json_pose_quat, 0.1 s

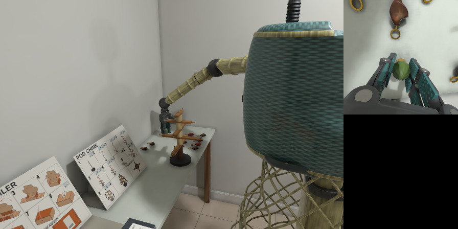R 862 -556 50, 0 0 -100, 36 93 0, 31. Base. Camera 49 1016 803, 41 -85 -33, -91 -42 -4
{"arm": {"position": [0.862, -0.556, 0.050], "rotation": [0.001, 0.186, 0.983, -0.001], "gripper": 0.031}, "base": [0.000, 0.000, 0.000]}

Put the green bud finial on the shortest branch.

{"arm": {"position": [0.851, -0.537, 0.078], "rotation": [0.001, 0.157, 0.988, -0.001], "gripper": 0.000}}
